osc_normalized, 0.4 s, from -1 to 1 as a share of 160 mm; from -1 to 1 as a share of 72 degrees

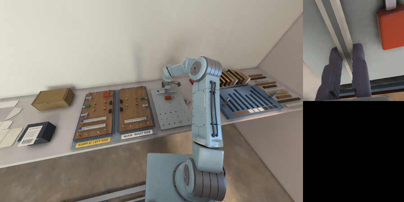R 657 80 36, 0 0 -100, -99 -14 0, 14. Base. Head 2 49. Camera 18 186 654, 65 2 -76, 3 -100 0

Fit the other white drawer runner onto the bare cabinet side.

[-0.207, 0.229, 0.127, 0.003, 0.002, -0.436, 1.00, 0.000, 0.000, 0.000, 0.000, 0.000]
